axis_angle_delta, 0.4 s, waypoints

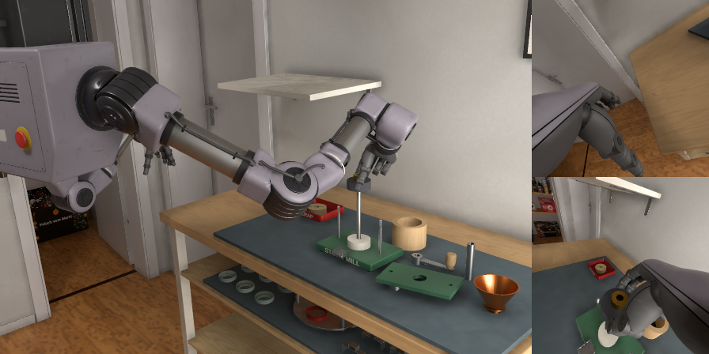R 535 -462 214, -12 38 -92, 94 34 2, 51, tips 15 13 124, 23 79 126, 5 78 125, -12 43 56, -28 40 51. L 555 282 150, 0 0 -100, -100 0 0, 96, tips 15 12 123, 26 -105 124, 5 -106 125, -16 -106 122, -40 -102 103. Base. Camera -636 -1012 641, 77 55 -30, 57 -82 -5

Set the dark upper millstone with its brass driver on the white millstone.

right position: 0.0 0.0 -8.7; gripper: 3.6; thumb: 0.1 1.7 -0.2; index: -0.1 -1.0 -0.1; middle: 0.0 -0.8 -0.2; ring: 0.0 0.0 0.0; little: 0.0 0.0 0.0
left position: 0.0 0.0 0.0
base: 0.0 0.0 0.0
